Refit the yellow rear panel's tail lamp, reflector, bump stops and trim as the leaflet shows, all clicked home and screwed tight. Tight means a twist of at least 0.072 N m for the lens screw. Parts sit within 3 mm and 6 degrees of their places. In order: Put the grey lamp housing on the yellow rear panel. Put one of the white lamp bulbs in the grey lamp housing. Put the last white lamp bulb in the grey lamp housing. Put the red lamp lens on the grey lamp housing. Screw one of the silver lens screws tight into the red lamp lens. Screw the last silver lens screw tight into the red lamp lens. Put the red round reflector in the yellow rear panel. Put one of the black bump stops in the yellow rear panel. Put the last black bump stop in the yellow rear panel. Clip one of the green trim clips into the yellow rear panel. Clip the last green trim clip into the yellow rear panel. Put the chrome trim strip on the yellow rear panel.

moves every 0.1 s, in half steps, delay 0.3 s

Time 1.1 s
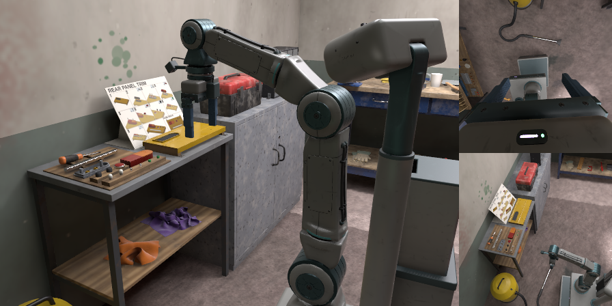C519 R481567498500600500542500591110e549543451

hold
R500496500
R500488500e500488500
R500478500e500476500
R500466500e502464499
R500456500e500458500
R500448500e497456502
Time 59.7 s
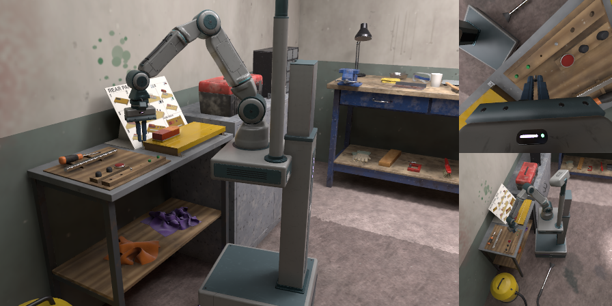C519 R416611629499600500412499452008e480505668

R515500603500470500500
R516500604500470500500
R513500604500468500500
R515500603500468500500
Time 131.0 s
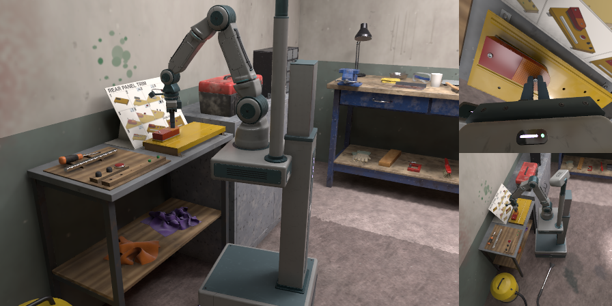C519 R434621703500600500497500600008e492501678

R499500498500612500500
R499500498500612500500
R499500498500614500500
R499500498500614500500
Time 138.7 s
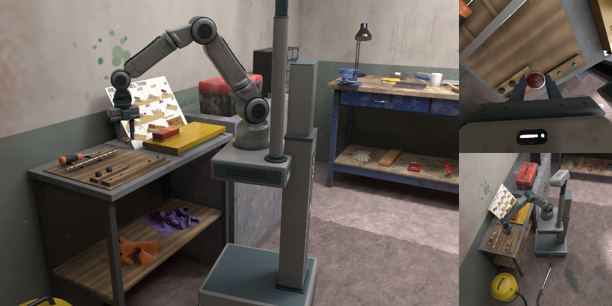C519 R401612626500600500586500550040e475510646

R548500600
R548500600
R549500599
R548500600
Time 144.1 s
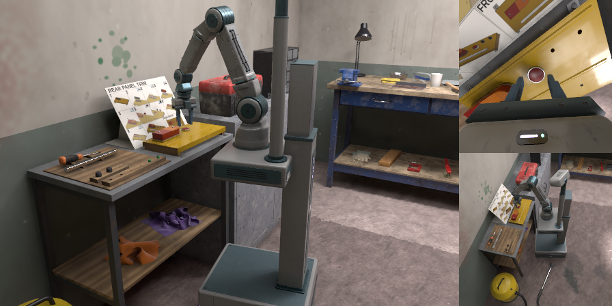C519 R446623723500600500586500551050e491501680

R455490411499486498500
R453496405499486498484
R453500405500486500500
R452502403500486500500
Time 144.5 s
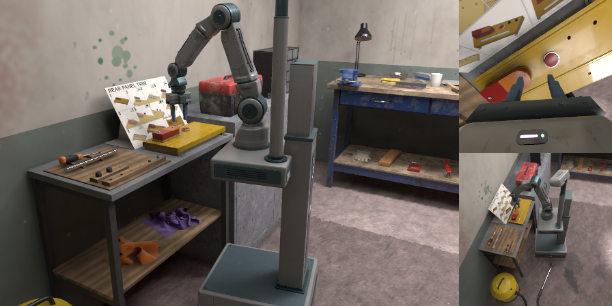C519 R440615710500600500581500559050e497499674

R452500403498486501500
R451500406498486501500
R451500406500486500500
R452500403500486500500
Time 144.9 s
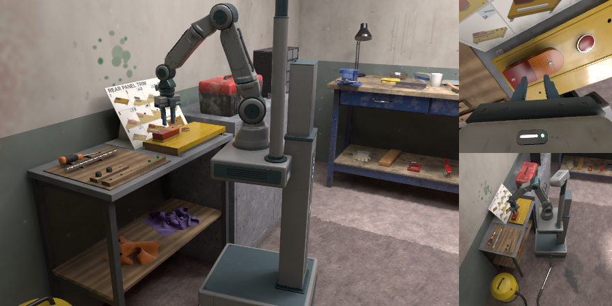C519 R430615689500600500574499567034e494499669

R452500403500484500500
R453500405498484501500
R453500405498486501500e466516463
R453500405500486500500
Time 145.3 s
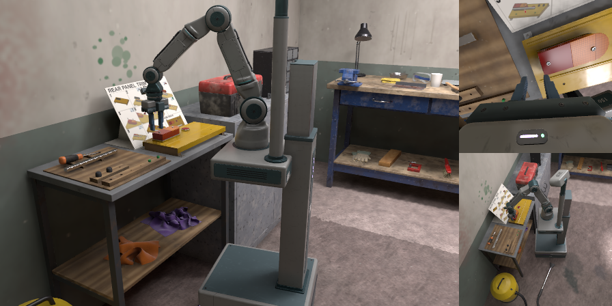C519 R419615666500600500566500575034e487502662

R453500405500486500500
R451500406498486501500
R451500406498486501500
R452500403500486500500
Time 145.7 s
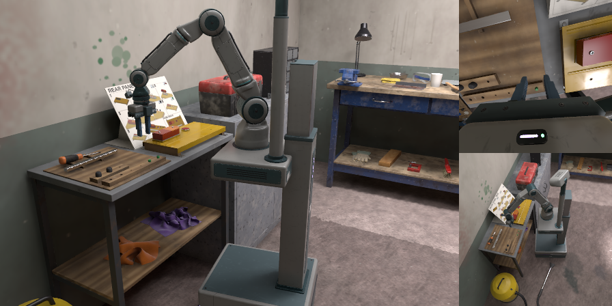C519 R409615645500600501557499582034e480506654

R452500403500486500500
R451500406498486501500
R455508413498486501500
R461520421500486500500
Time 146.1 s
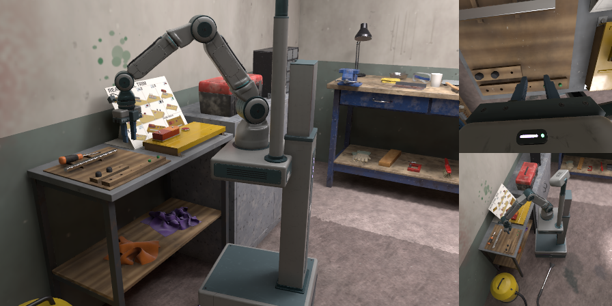C519 R399615625500600500549499587034e471513645

R469538438500488500500
R477550455498490501500
R486546473498492501500
R492532483
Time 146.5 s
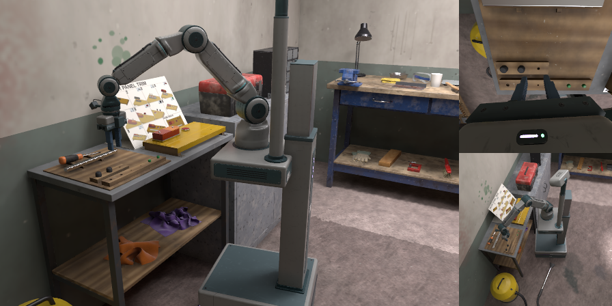C519 R391617608500600500540500591034e464520639

R497516492
R499504498500498500500
hold
hold
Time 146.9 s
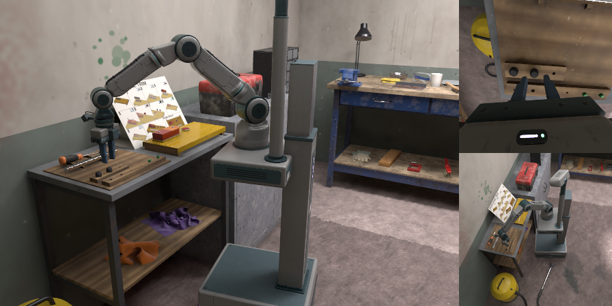C519 R388626601500600500535500594034e459527635

hold
hold
R500508500
R502518499
R502524499
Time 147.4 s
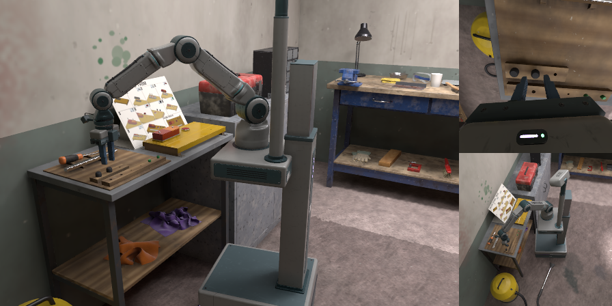C519 R388627601500600500534500594034e458527634

R500526500
R498526501
R500522500
R500514500
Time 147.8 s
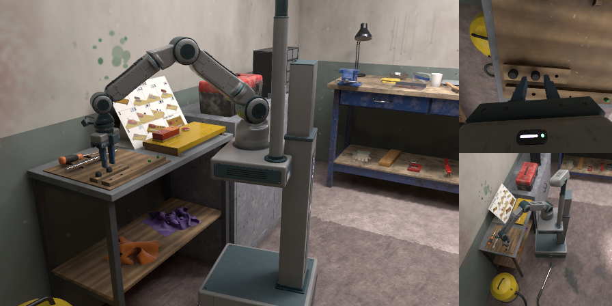C519 R388630601500600500534500594034e458528634

R500506500
hold
R500500500500500500466
hold
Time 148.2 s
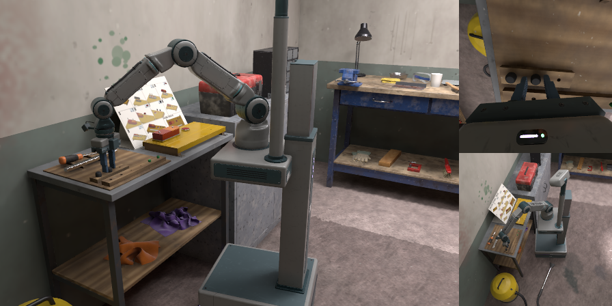C519 R388635601500600500534500594034e456530633

hold
hold
R501496502
R501480502
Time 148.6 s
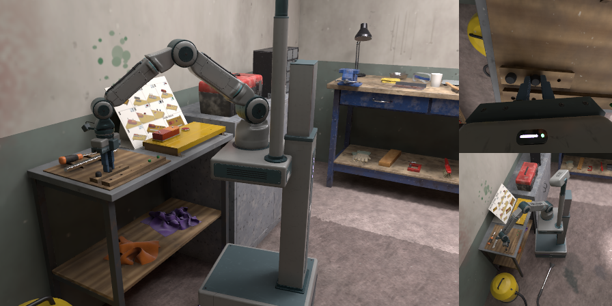C519 R388635601500600500534500594021e456531633

R501464502
R501460502
R502464506
R506450518
R513432530
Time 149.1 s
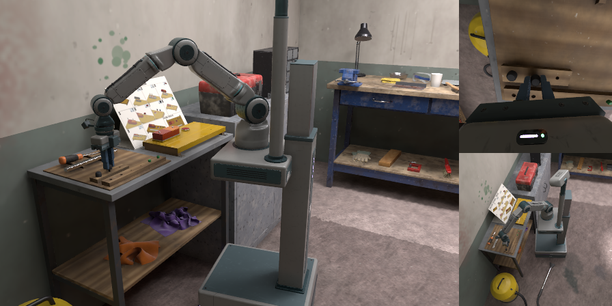C519 R388630601500600500534500594021e458528634

R524426550
R531438565500500500500
R539462582
R543482593
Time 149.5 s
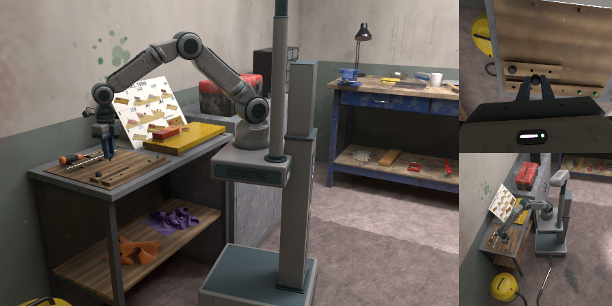C519 R389620604500600500534500594021e462523637

R546496601
R548498603
R548500603
R546500604
